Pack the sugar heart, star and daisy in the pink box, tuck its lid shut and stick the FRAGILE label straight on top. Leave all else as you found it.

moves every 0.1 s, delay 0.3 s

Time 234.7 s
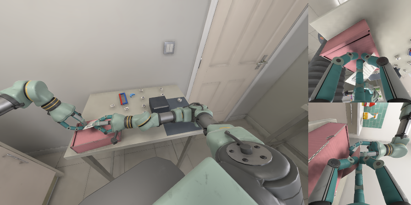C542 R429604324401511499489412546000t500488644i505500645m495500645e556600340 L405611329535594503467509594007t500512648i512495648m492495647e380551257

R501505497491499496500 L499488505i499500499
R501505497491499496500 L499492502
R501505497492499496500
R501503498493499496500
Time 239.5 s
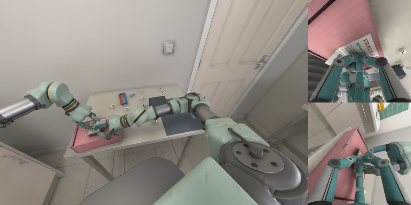C542 R430613323409541497471441575015t500484647i514508647m486508646e550588346 L423616332534594504468507595002t500508646i506495646m491495647e383555262

R503491488t500502499 Lt500504503i506501503
R504490487 Lt500505503
R503491488 L500507499t500506503i508502503
R502493492t500501500 Lt500507503i509501504
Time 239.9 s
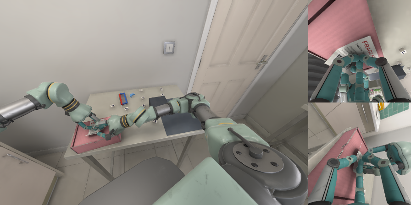C542 R431611321409541498471441575016t500484646i514508647m486508646e550588346 L423616331535594504468508594000t500507646i505495645m491495647e383555261

Li510501504
Lt500507503i511501504m502500499
R501496494 Li512501504
Lt500508503m501500499
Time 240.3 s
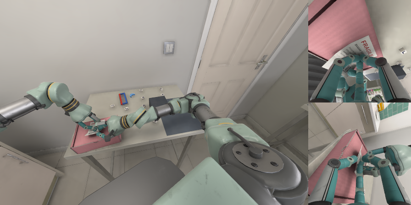C542 R431610319409541498471441575015t500486646i514508647m486508646e550588346 L423616332535594504468508594001t500508646i505495645m491495647e383555262

R501497496t500499500 Li513501504
Li513501505
Lt500509504i514501505
hold
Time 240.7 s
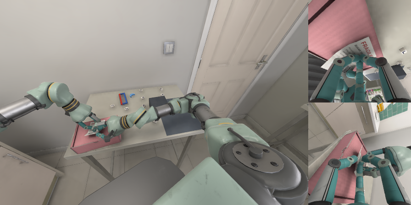C542 R431609319409541498471441575015t500485647i514508647m486508646e550588346 L423616332535594504468508594001t500508646i505496645m491495647e383555262

Li513500505
R501501500 Lt500509504i513499505
R502502499 Li514499505
R503503498 Lt500510504
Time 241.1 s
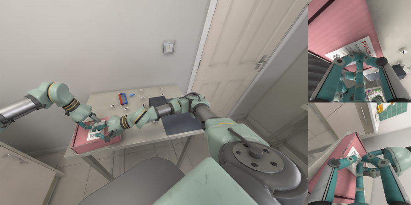C542 R431609319409541497471441575015t500484647i514508647m486508646e550588347 L423616332535594504468508594001t500508646i507496646m491495646e383555262

R504503498
R504502496
R504502495 Li515498505
R503501495 Li515498506
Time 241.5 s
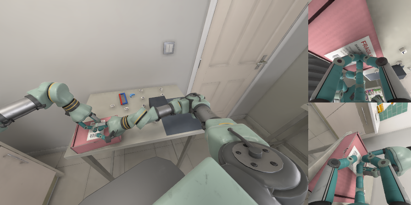C542 R433610318409541497471441575015t500484647i514508647m486508646e551588346 L423616332535594504468508594002t500509646i507497646m491495646e383555262

R502501496 Lt500510505i515497506
Li516497506
hold
R500500499 Lt500511504
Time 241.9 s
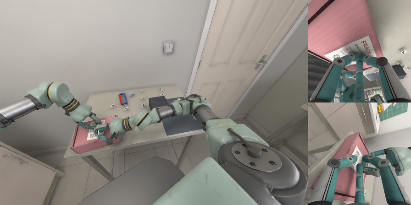C542 R434611317409541497471441575015t500484647i514508647m486508646e552590346 L423616332535594504468508594002t500509646i507497646m491495646e383555262

Li516496506
hold
hold
Li516495506
Li517495506
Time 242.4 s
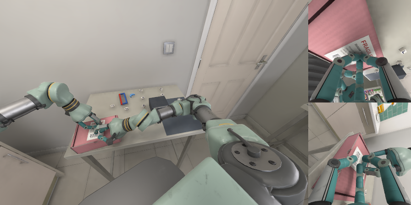C542 R434611317409541497471441575015t500484647i514508647m486508646e552590346 L423615332535594504468508594003t500510647i508497646m491495646e383555262

R499500500
Li517494506
hold
Lt500509504
Li517493506
hold
R502494500 L499506499
R505488502t500498500i502501500m498501500 L499502498
R515481509t500490500i509505500m491505500 L498498501t500508503
R527476516t500482500i516509500m484509500 L497495504t500507503i516493506
R539472523t500481500i517510500m483510500 L495496510t500504501
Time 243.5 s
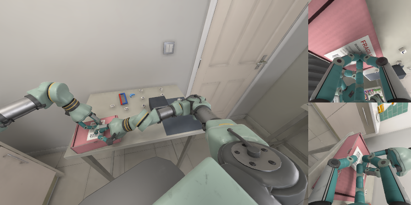C542 R434611317409541497471441575016t500484647i514508647m486508646e552589346 L423615332535594504468508594004t500510647i508496646m491495646e383555262

R545471527t500487500e554453500 L493498515t500497499i511497504
R543473526e551455496 L494503514t500493497i507500502
R537477523 L496508509i504503501
R524484515 L498512503t500496498i502506500
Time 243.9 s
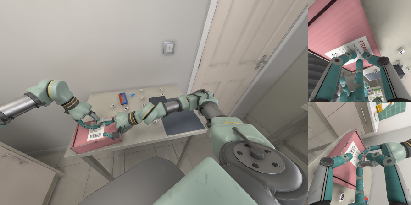C542 R444603323409541497471441575051t500466647i529516647m471517646e567577347 L422614334535594503468508594015t500517650i516489650m491495646e385553264

L499513501i501508500
R502497502 Li502509500
L500508501i504508501
L501502498i506508501
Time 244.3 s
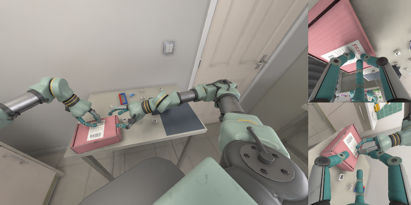C542 R456595331409541497471441575060t500462647i533519647m467519646e578567345 L420614337534594503468509594009t500510647i512488649m491495646e387554267

L502495494i507508501
L505494483i508508502
R500499498 L507495471i507506501
L507500469
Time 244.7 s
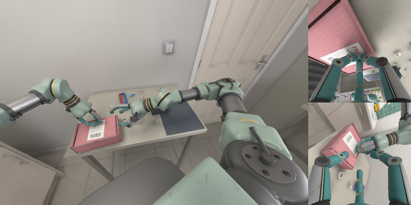C542 R456595331409541497471441575060t500462647i533519647m467519646e579567345 L420615337534594503468509594004t500509646i507493647m491495646e386554266

L505505477i500499500
L503508489i498500499
L501510496i498498500
L501509498i499496501
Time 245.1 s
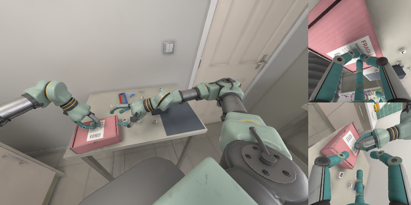C542 R456595331409541497471441575060t500462647i533519647m467519646e579567344 L423614329534594504468508594007t500510646i514501647m491495646e381554259

L501507499i500495502
L501502497i500494502
L502496496i500493503
L504493487i500492503
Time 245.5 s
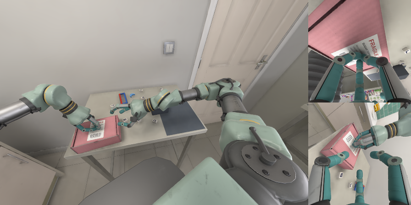C542 R456595331409541497471441575060t500462647i533519647m467519646e579567345 L423616328534594504468507594003t500509646i509501645m491495646e380555259

L507493476i499492502
L507498473i499497500
L505503478i500501499
L502508488i500503499
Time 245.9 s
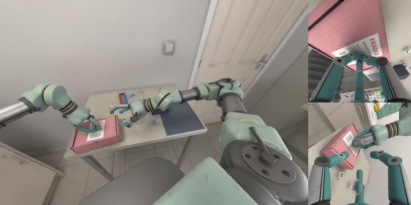C542 R456595331409541497471441575060t500462647i533519647m467519646e579567344 L424614324534594503468508594004t500510646i509493648m491495646e379554256

L500510495
L500509498
hold
L500504498i502501501
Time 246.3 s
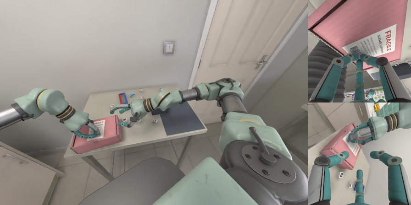C542 R456595331409541497471441575060t500462647i533519647m467519646e579567345 L425616319534594504468508594003t500510646i508494646m491495646e376555253

L500500498t500504501i505500501m498499500
L498490497t500514502i514495501m491495500
L495478496t500526501i524489500m484491500
L480468492t500532499i529484499m478487500
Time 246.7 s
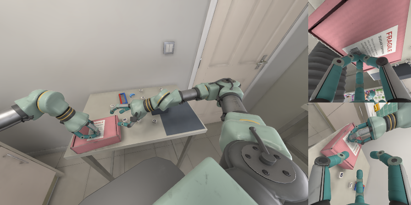C542 R456595331409541497471441575060t500462647i533519647m467519646e579567345 L425616319534594504468508594002t500509645i507495646m491495646e376556253

L462465486t500518499i517489500
L445465480t500506500i507495501
L438466478
L441470479
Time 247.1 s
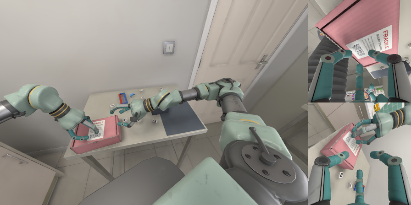C542 R456595331409541497471441575060t500462647i533519647m467519646e579567344 L419608317534594503468508594058t500540646i533482646m472484646e374550248

L450475482t500499500
L467483488i499500500
L484490494
L496496498
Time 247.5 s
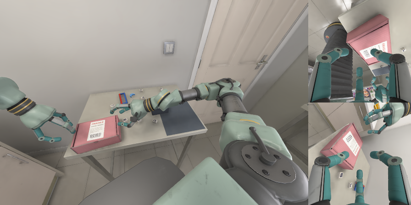C542 R456595331409541497471441575060t500462647i533519647m467519646e579567345 L399597310535594504468508594061t500539647i534481647m467481646e369543238

hold
hold
hold
hold
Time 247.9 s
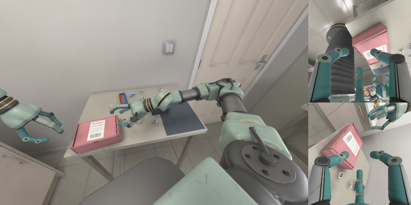C542 R456595331409541497471441575060t500462647i533519647m467519646e579567345 L395595308534594503468508594060t500538647i533481647m467481646e369542236

hold
R501498497
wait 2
L501499499
hold
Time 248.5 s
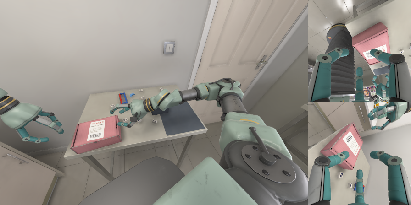C542 R456595331409541497471441575060t500462647i533519647m467519646e579567344 L395595309534594503468508594060t500538647i533481647m467481646e369542236

hold
hold
hold
hold
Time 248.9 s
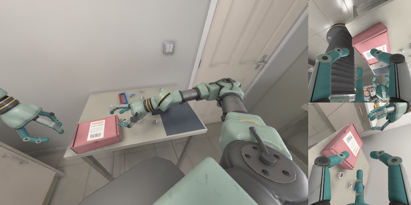C542 R456595331409541497471441575060t500462647i533519647m467519646e579567344 L395595309534594503468508594060t500538647i533481647m467481646e369542236

hold
hold
hold
hold
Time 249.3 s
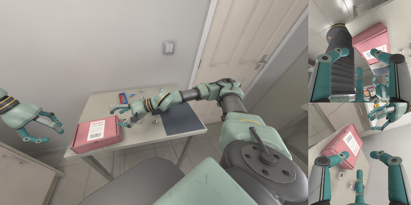C542 R456595331409541497471441575060t500462647i533519647m467519646e579567344 L395595309534594503468508594060t500538647i533481647m467481646e369542236

done
